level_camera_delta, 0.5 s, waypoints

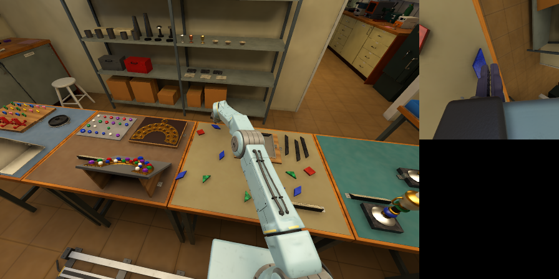R 40 653 819, -10 84 54, 26 -50 83, 3. Base. Camera 703, 0 71 71, 100 0 0

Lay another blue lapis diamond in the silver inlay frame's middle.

R498502501501500500503 B500500500
